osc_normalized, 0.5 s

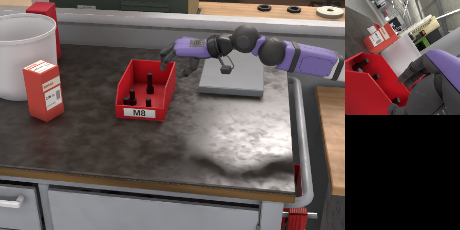R 635 36 1080, 52 -23 -82, 86 15 50, 40, tips 15 20 122, 21 75 123, 4 75 123, -13 75 119, -28 77 107. Base. Camera 416 1378 1735, 14 -85 -51, -99 -16 -1

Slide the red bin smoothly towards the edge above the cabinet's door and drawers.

[0.033, 0.001, -0.220, 0.000, 0.000, 0.000, 0.45, 0.000, 0.040, 0.000, 0.000, -0.056, 0.000, -0.001, -0.056, 0.000, 0.000, -0.056, 0.000, 0.001, -0.077, -0.001, 0.000, 0.000, 0.000]
